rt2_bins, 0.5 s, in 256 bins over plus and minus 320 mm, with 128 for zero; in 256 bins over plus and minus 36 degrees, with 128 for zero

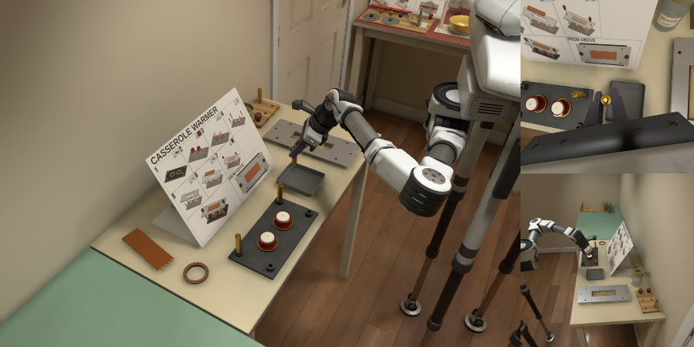R 661 67 151, 52 2 -85, 4 -100 0, 15. Base. Camera 479 1130 1011, 20 -72 -66, -97 -25 -1

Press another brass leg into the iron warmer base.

0 104 167 111 128 128 142 254 128 128 128
